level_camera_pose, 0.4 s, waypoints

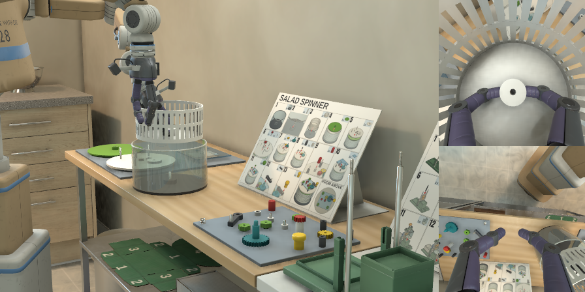R -182 249 1513, -1 100 0, -54 -1 84, 22, tips 0 -19 146, 0 19 146. L -143 348 1834, 47 88 -6, -13 1 -99, 31, tips 0 26 130, 0 -22 130. Base. Camera 500, 0 21 98, 100 1 0
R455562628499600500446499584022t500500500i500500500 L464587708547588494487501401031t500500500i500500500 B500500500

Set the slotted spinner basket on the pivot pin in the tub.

Rt500499500 L464594704548587492484500401016t500484492i500525486
